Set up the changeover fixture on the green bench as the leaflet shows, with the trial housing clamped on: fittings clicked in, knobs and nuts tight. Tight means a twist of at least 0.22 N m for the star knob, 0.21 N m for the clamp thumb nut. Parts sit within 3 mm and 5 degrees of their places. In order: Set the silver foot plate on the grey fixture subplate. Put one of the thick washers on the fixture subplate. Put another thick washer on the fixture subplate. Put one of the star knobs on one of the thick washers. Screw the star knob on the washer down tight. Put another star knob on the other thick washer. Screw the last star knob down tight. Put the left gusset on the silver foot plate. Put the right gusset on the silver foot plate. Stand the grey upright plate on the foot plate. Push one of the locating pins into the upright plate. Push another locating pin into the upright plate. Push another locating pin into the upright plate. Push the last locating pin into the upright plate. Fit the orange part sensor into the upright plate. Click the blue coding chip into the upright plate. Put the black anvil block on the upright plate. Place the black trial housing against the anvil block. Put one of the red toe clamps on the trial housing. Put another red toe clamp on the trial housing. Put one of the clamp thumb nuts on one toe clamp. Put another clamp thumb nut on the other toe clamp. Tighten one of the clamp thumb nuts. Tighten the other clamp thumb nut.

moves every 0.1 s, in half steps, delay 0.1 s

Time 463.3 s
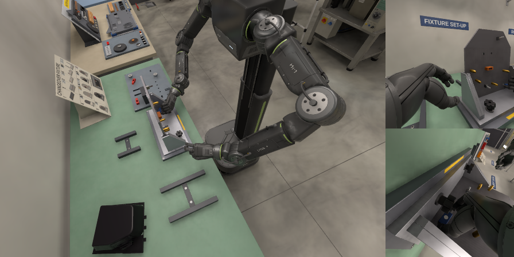C555 R435689416409538482524509403020t519517604i512560605m505538553r491536547l482535542e473646518 L482665343444562556583546532030t512482604i520439606m505439606r492466556l482467550e576596329

R503502502505504521500
hold
hold
hold
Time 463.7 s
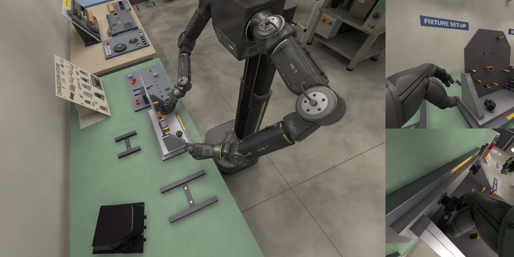C555 R435689417405527485520515403020t519517604i512560605m505538553r491536547l482535542e476649516 L482665343444562556583546532030t512482604i520439606m505439606r492466556l482467550e576596329

hold
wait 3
R498498503502496504500
R496498502503494507500
R492500501503494507500
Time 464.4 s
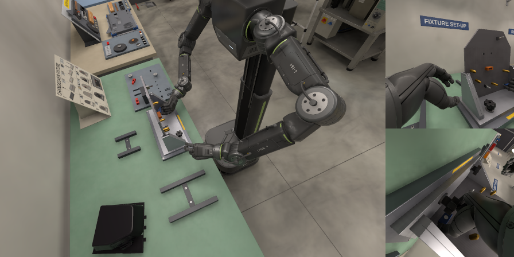C555 R435689417405525484521516403020t519517604i512560605m505538553r491536547l482535542e476649516 L482665343444562556583546532030t512482604i520439606m505439606r492466556l482467550e576596329

R493500500502494504500
R494500498
R497500498500496500500
R498500499500496497500
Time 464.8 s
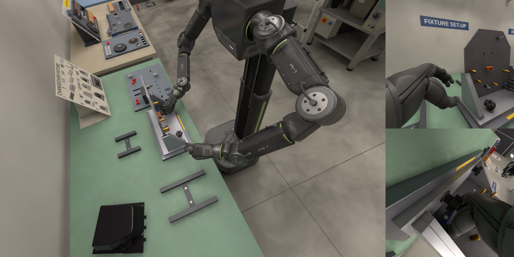C555 R434689416405523481523518404020t519517604i512560605m505538553r491536547l482535542e475648516 L482665343444562556583546532030t512482604i520439606m505439606r492466555l482467550e576596329

R500500500501496496500
R497496500501494488500
R496494502502492484500
R493494503503494485500t500512498i501489498
